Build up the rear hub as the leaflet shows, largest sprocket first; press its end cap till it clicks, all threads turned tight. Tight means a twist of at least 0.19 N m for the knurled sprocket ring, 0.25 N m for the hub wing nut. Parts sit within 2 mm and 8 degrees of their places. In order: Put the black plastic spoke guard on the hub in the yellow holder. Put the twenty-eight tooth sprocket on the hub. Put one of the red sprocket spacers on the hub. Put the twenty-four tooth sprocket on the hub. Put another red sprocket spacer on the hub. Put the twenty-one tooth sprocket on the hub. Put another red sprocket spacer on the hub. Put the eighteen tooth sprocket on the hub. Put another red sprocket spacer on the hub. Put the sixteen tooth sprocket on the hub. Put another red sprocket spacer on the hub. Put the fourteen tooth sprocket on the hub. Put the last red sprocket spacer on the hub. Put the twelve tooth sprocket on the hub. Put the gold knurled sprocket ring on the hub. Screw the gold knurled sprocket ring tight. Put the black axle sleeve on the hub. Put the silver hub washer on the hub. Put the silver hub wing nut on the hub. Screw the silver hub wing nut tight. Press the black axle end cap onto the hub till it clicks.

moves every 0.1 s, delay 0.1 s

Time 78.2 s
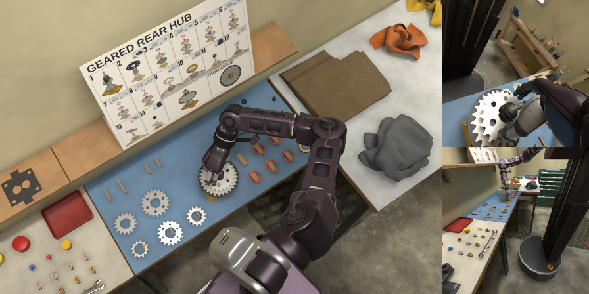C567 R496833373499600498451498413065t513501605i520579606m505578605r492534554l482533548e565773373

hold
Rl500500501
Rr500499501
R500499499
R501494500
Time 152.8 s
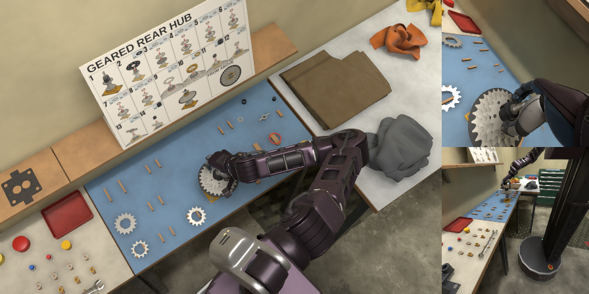C567 R496835373500600500426500567044t512511604i520568605m505568605r491534555l482533550e579775365

hold
hold
hold
Re501503497
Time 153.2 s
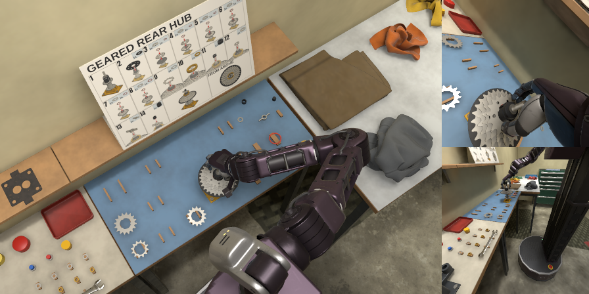C567 R496834373500600500426500567044t512511604i520568605m505568605r491534555l482533550e579774365

Re503510492
R499500499e505517487
Re505521484
Re504523481
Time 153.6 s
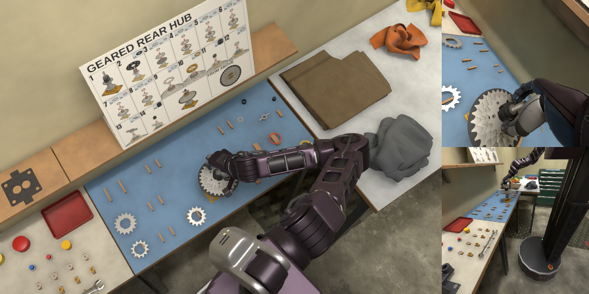C567 R496834373500600500426500567044t512511604i520568605m505568605r491534555l482533550e580778363

Re503525479
Re501527476
Re499528474
Re496529472
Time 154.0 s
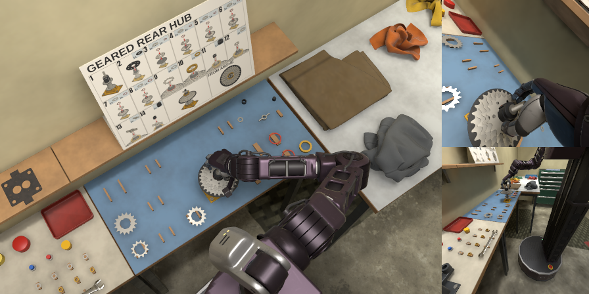C567 R496834373500600499426500567044t512511604i520568605m505568605r491534555l482533550e581789354

Re493531469
Re489531468
R499499499t500497500i500503500m500503500e487527470
R501493500501498500500e496509489
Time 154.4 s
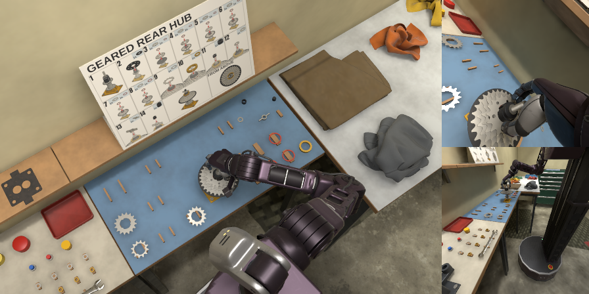C567 R496834373500600499426500567044t512511604i520568605m505568605r491534555l482533550e578801342

R503488501501495500500e509488510
R510490504500494500500e520475519
R517496506500494500500e526472514
R524502509500493500500e530471507
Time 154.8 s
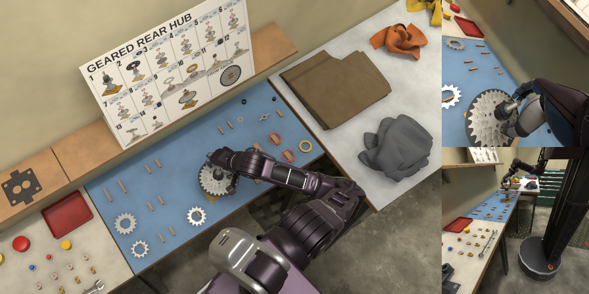C567 R498830374500600500422500563050t512508604i520571605m505571605r491534555l482533550e580799342

R529506511500491500500e532468502
R537510513500489500500
R544514516500488500500
R546518518500487501500e528453504
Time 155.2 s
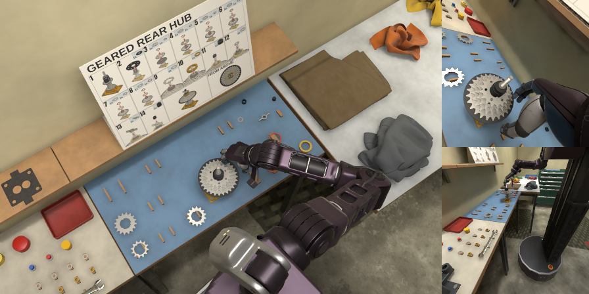C567 R511833378500600500415500552050t512508604i520571605m505571605r491534555l482533550e594785344

R544521518500487501500e517457509
R541525516500487500500e507462515
R538527516500487500500e500476514
R531528514501487500500
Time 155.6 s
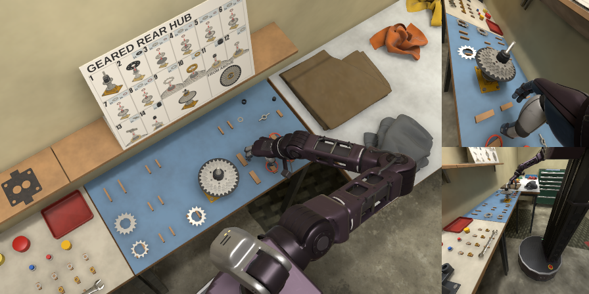C567 R530842385499600499406499535050t512508604i520571605m505571605r491534555l482533550e602767347

R521528509501487500500
R510524502501489500500
R503518500501492500500
R499510499500495500500
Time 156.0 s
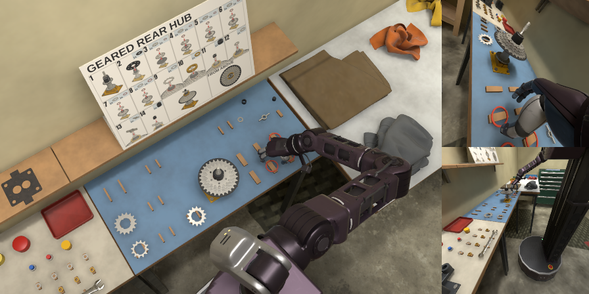C567 R540853389498600500402498518050t512508604i520571605m505571605r491534555l482533550e600774345

hold
hold
hold
hold
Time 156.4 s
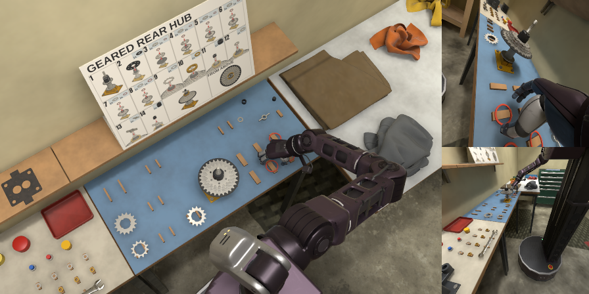C567 R540856389498600500401498514050t512508604i520571605m505571605r491534555l482533550e598777345

R499506500
R499512500
R498515500
R498514499
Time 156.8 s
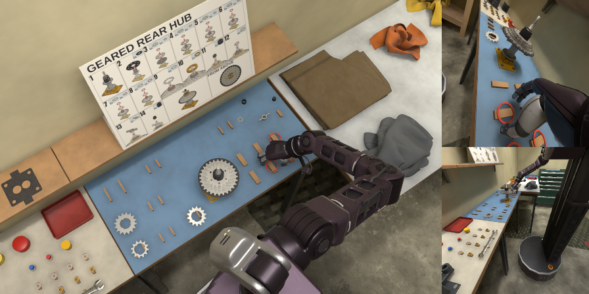C567 R540859390498600500401498514050t512508604i520571605m505571605r491534555l482533550e597780344

R499511499
R500506499
hold
hold
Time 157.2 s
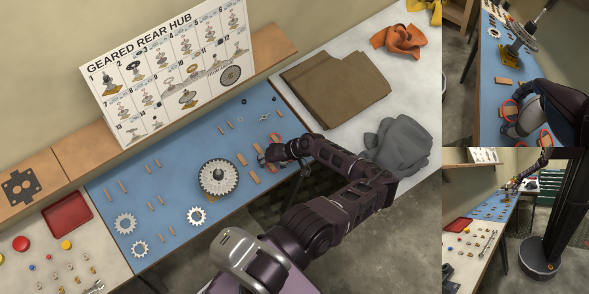C567 R540863389498600500401498514050t512508604i520571605m505571605r491534555l482533550e595784343

Rt500506500i500494500m500494500
Ri500490500m500489500
Ri500495500m500495500
Rt500504500i500495500m500495500
Rt501503500i500499500m500499500
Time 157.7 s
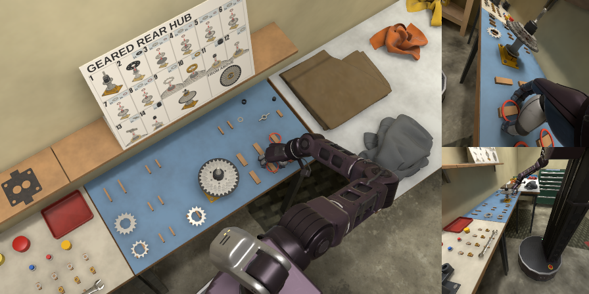C567 R540863389498600500401498514039t512512604i520564605m505564605r491534555l482533550e595784343

Rt501504500i500498500m500498500r500500498l501501498
Rm500498499
Rt500505499i500497499m500497499r500500497
Rl500500498
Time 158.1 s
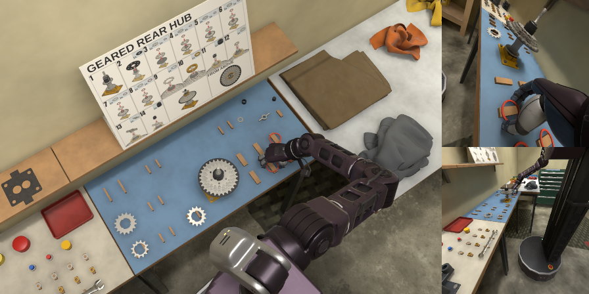C567 R540863389498600500401498514038t513513605i520564605m505564605r491534554l482533548e595784343

hold
hold
R499493500r500501499
R497485499
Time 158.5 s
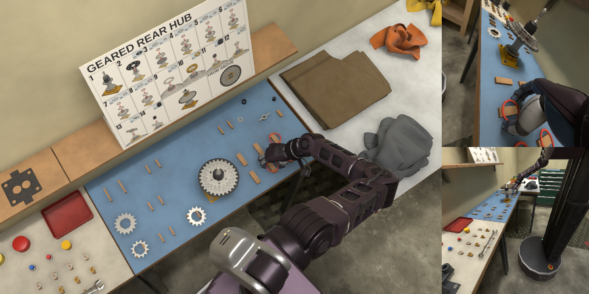C567 R540862389498600500401498514037t512513604i520563605m505563605r492534552l482533547e596783343

R490474496500499501500
R481467492500498502500
R473461489500498502500e506469515
R468459487500497502500e503466519
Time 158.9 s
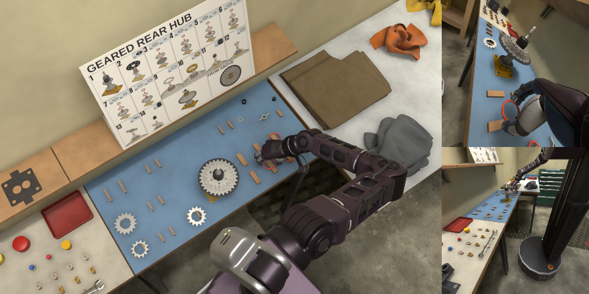C567 R533849387496600500401496512037t512513604i520563605m505563605r492534551l482533547e599773347

R465457486500497502500
R464459486500498503500
R464460485499498503500
R463460485499497502500
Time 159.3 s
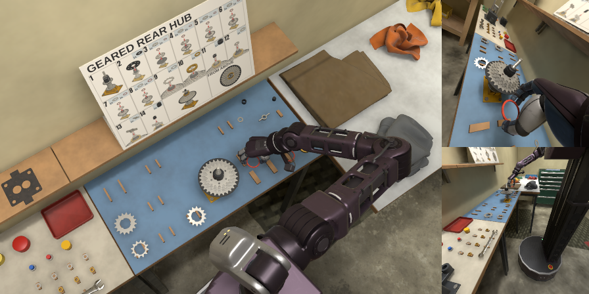C567 R520834382493600501401493509037t512513604i520563605m505563605r492535551l482533547e598762354

R463462485500497502500
R462466485500498503500
R463473485499498503500
R467483486499498502500
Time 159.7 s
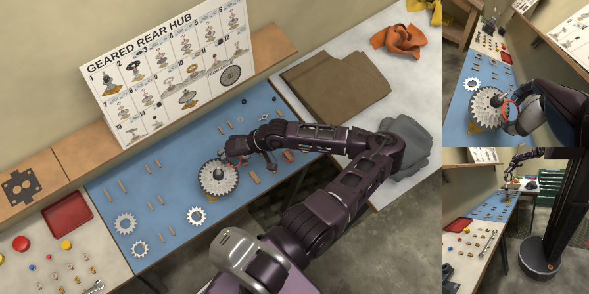C567 R505819376490600500401490505037t512513604i520563605m505563605r492535551l482533547e595763358

R476499490500497502500
R485514494500497502500
R493525497500498502500
R497530498500499502500
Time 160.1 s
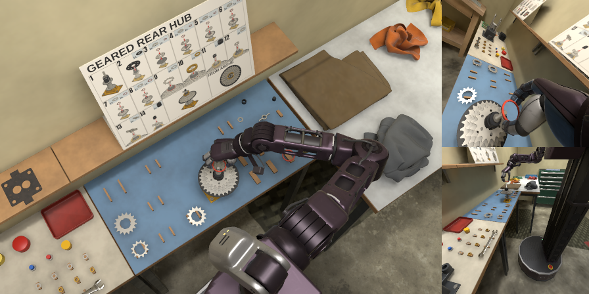C567 R496820373488599499401488501037t512513604i520563605m505563605r492535551l482533547e588775358

R499526499
R500519499
R500509499
R499503499
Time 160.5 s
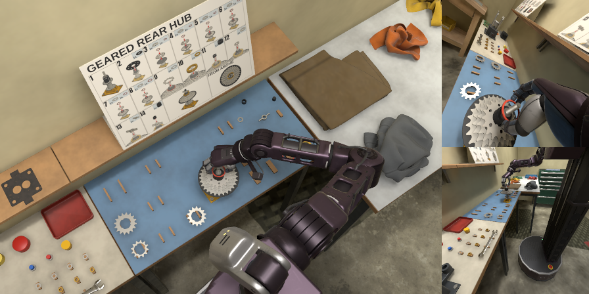C567 R496830373487599499401487501037t512513604i520563605m505563605r492535551l482533547e587781355

hold
hold
R499503499502500500500
R499506498503500499500
R500508498
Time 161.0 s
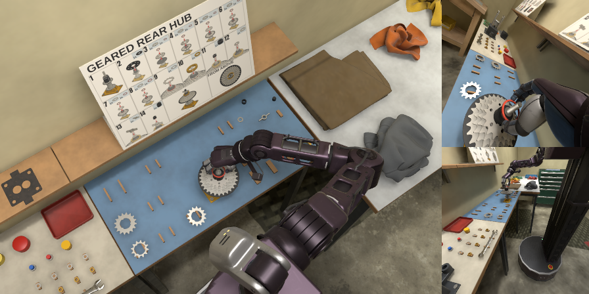C567 R496831373486599500401486501037t512513604i520563605m505563605r492535551l482533547e587782355

R500508499
R500507500501500500500
R500505500
R500503499
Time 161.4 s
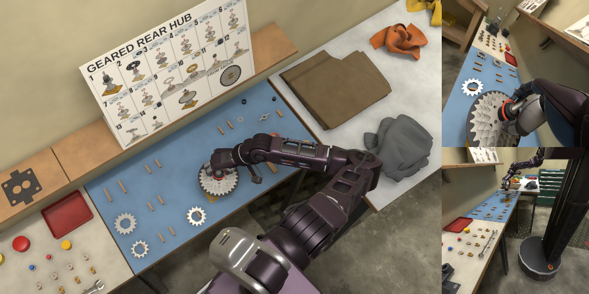C567 R496834373487599502401487501037t512513604i520563605m505563605r492535551l482533547e587783354

R499502499
R498501499500500499500
R497500499
R497500499500500498500
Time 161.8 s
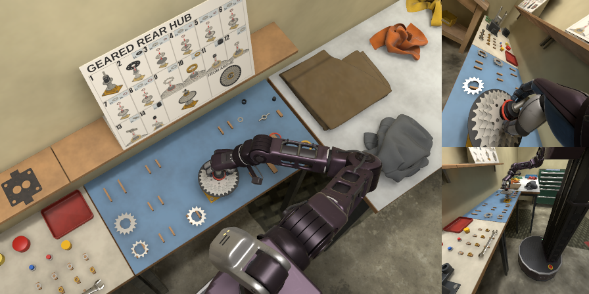C567 R496835373488599502401488501037t512513604i520563605m505563605r492535551l482533547e586784353

R498500499500500497500
R498502500500500495500
R498503500500500494500t501505500i499498500
R498504499500500494500
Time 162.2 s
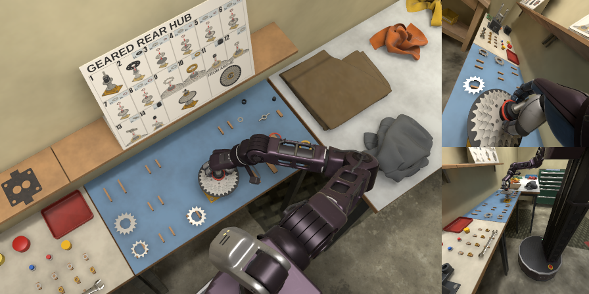C567 R496835373492600502400492501037t512513604i520563605m505563605r492535551l482533547e585785354

R499504499500500494500t501504500
R499503499t500501500i500499500m500499500
Rt500499500i501501500m500501500
Rt499497500i501503500m500504500
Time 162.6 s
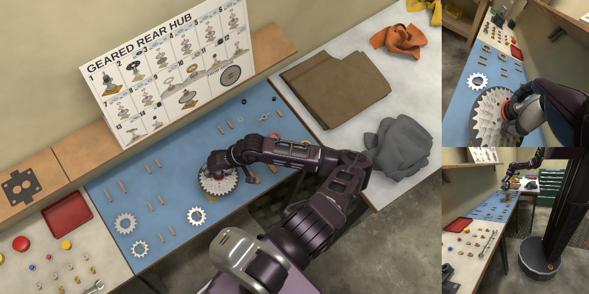C567 R495837373499600502400499500038t513512604i519564605m505563605r492535551l482533547e582787355

Rt500495500i500505500m500506500
hold
Rt500498500i500504500m500504500r500500502l500500501
Rr500499502
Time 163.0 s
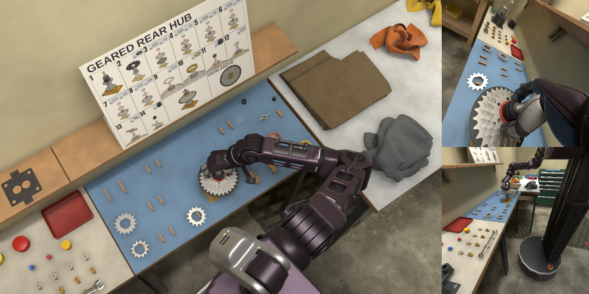C567 R495837373499600502400499500047t513508604i520568605m505568605r492535551l482533547e582787355

Rr500499503l500500501
Rr500500502l500500501
Rr500500502l500500501
Rl500500501
Rl501500501
hold
hold
Rl500500501
R500500499
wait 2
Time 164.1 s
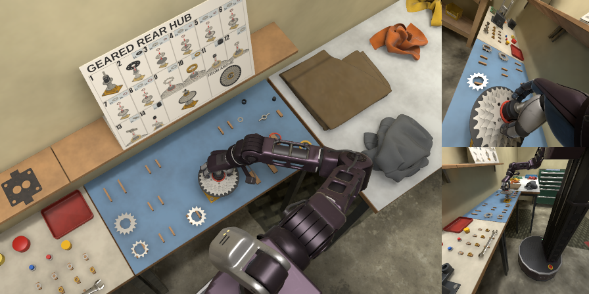C567 R496837373499600502400499500049t513508604i520570605m505570605r492534555l482533550e582787355

R499500499
hold
R499494499t500489500i500512500m500512500
R499485499t500485500i500514500m500514500
R498481497t500488500
R496484495
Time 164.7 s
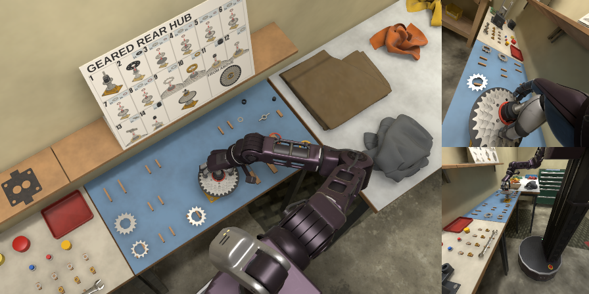C567 R495835372499600502400499501068t512499605i520580605m506580606r492534555l482533550e582786356

R492490489
R486496482t500501500
R478503474
R470507469
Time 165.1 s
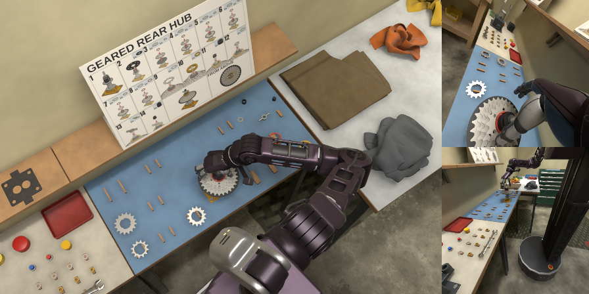C567 R492830368499600502400499501077t512494605i520584605m506584605r492534555l482533550e581787356

R463510467
R459513467499500500500
R456515469
R454515472500500501500e455529481
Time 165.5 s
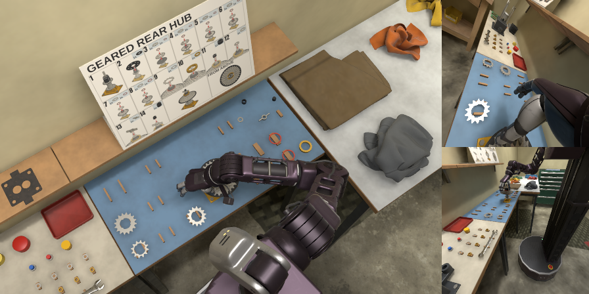C567 R478834355500600501400500501077t512495605i520584605m505584605r492534555l482533550e567800352

R452515476
R450516480500500501500
R449516484
R448517487
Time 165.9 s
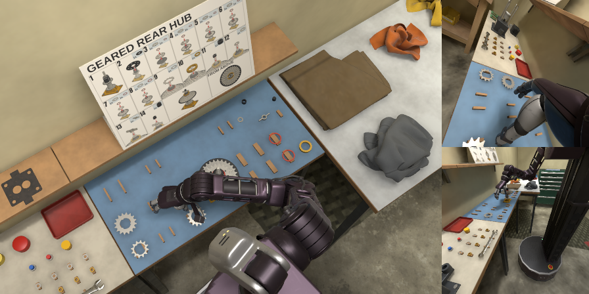C567 R458841346499600501400499501077t512495605i520584605m505584605r492534555l482533550e547810345

R449517490
R448518493500500501500
R453517496
R461515499
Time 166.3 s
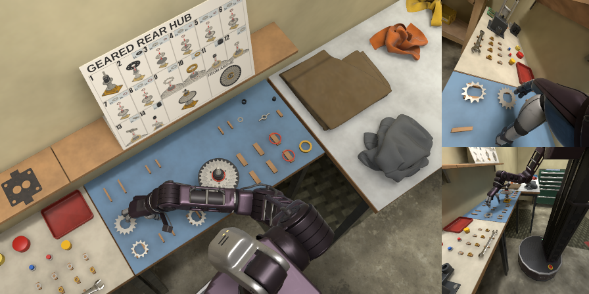C567 R436848341499600500400499500077t512495605i520584605m505584605r492534555l482533550e526811340

R472514501
R483512502
R491508501
R497504500
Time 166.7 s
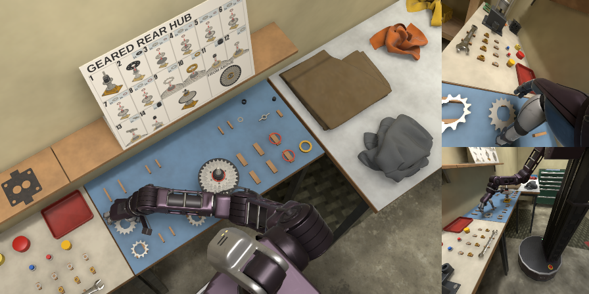C567 R424854342499600501400499500077t512495605i520584605m505584605r492534555l482533550e514809337

hold
hold
hold
hold
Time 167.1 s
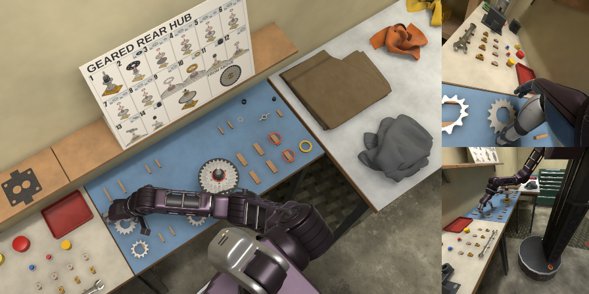C567 R423855342498600501400498500077t512495605i520584605m505584605r492534555l482533550e513809337

R500507500499500500500
R500514500499501500500
R499516500
R499515499
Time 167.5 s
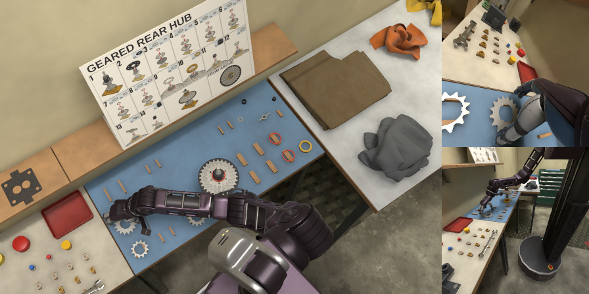C567 R423859342498600500400498501077t512495605i520584605m505584605r492534555l482533550e513809336

R500510499
R500506499
hold
hold
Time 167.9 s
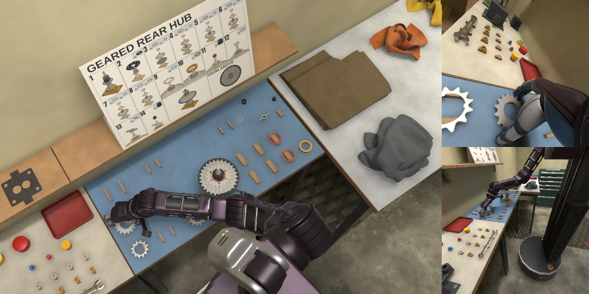C567 R423863342498600500400498501077t512495605i520584605m505584605r492534555l482533550e512809335

hold
Rt500505500i500494500m500495500
hold
Ri500495500m500495500
Rt500504500i500495500m500495500
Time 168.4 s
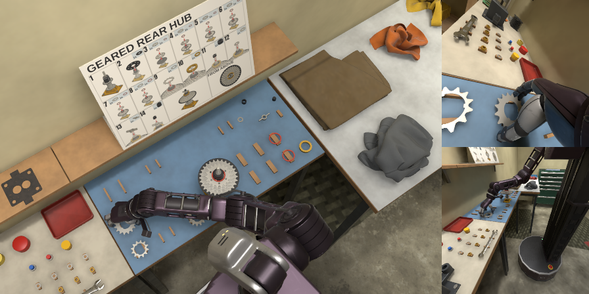C567 R422863342498600500400498501067t513499605i520578605m505580605r492534555l482533550e512809335

Rt500504500i500494500m500495500
Rt500499500i500499500m500495500
Rt500503500i500498500m500499500
Rt500507501r500500498l500500498
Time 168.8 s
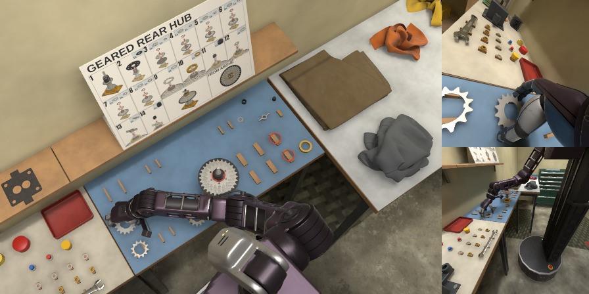C567 R422863342498600500400498501065t512498604i520576605m505576605r492534555l482533550e512809335

Ri499497501
Rm500498500r500500497
Ri499496500l501500498
Rr500501498
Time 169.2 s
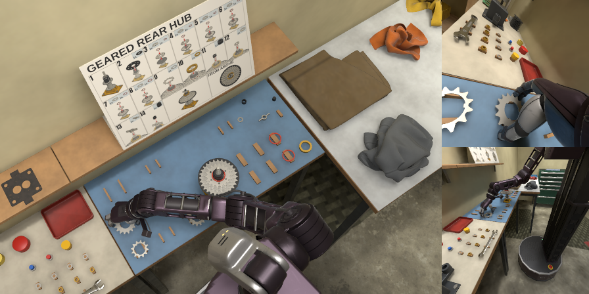C567 R422863342498600500400498501064t512500605i520577606m505577605r492534553l482533548e512809335

hold
R501496499
R501490499
R507481502501500500500
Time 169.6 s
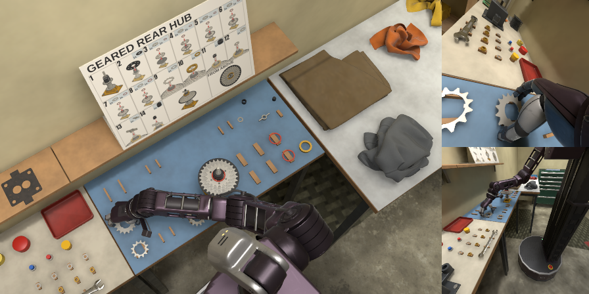C567 R423862342498600500400498501064t512500605i520576605m505577605r492534551l482533547e512809335

R517473507501500501500
R527468511501500501500
R534466513501500501500
R538465515501500501500
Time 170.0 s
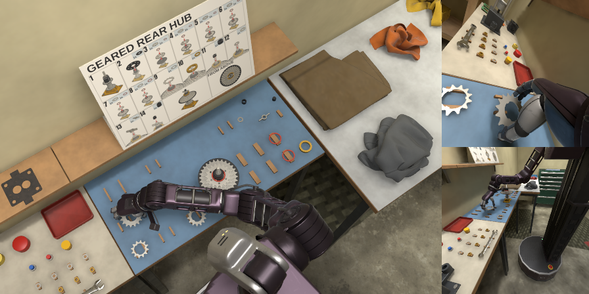C567 R431851345497600501400497502064t512500605i520576605m505577605r492534551l482533547e520810339

R541466516
R543468517501500500500
R543471518501500500500
R544473518501500500500
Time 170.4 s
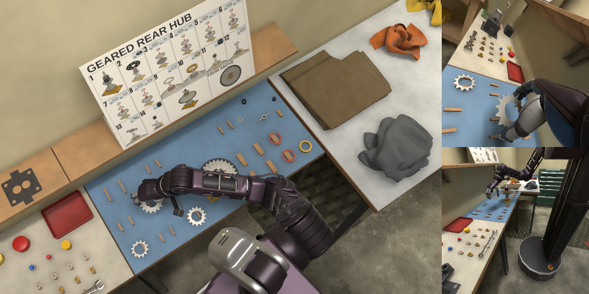C567 R448837352495600503400495502064t512500605i520576605m505577605r492534551l482533547e536809347

R545474519501500501500e545480522
R546476519501500501500e549472524
R547478519e550469520
R548480519501501500500
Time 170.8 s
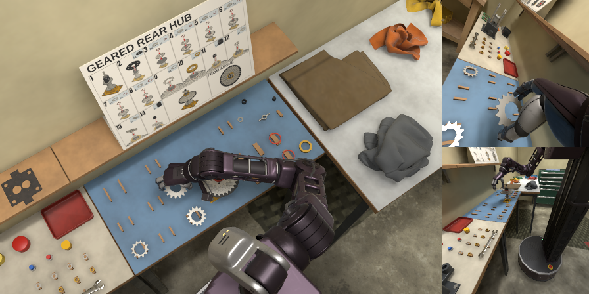C567 R467826360493600505400493502064t512500605i520576605m505577605r492534551l482533547e555801355

R547483519
R546487519501500501500
R543491518
R535496514501500500500
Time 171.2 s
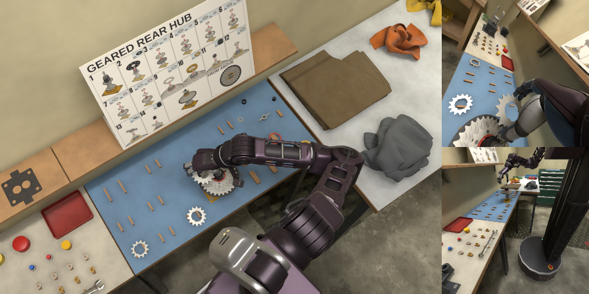C567 R487820368492599507400492502064t512500605i520576605m505577605r492534551l482533547e576787359

R522503509501500500500
R511513505501500501500
R504523502
R500525500501501500500
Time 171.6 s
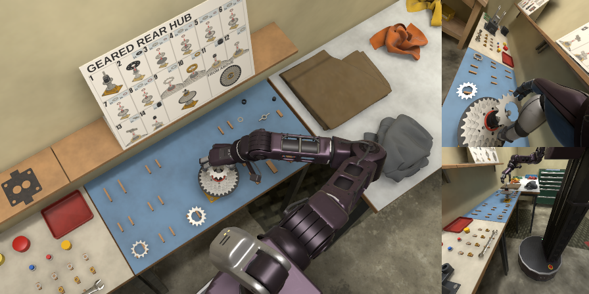C567 R496823372491599508400491502064t512500605i520576605m505577605r492534551l482533547e587776358

R499521499
R499514499
hold
hold
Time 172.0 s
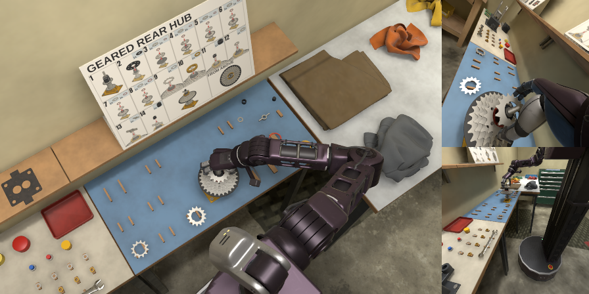C567 R496831372491599509400491503064t512500605i520576605m505577605r492534551l482533547e587781355

hold
R499503498502499500500
R499505497504499500500
R499505498
R500504499
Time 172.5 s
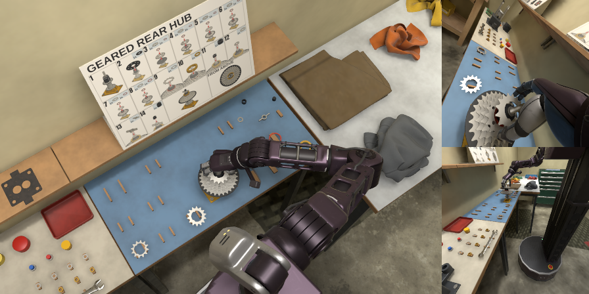C567 R496832372491599511400491502064t512500605i520576605m505577605r492534551l482533547e587782355

R500504499501500500500
R499503499
R498501500
R498500501
